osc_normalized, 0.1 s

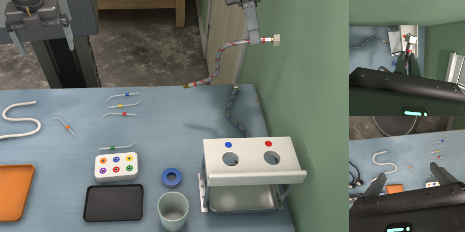R 311 58 229, 0 0 -100, 0 100 0, 110. L 515 520 344, 65 9 -75, 72 -40 57, 9. Camera 1006 260 741, -62 12 -77, 18 98 0

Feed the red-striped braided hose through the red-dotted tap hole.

[0.000, 0.000, 0.000, 0.000, 0.000, 0.000, -1.00, 0.058, 0.010, 0.063, 0.073, -0.048, -0.074, 1.00]
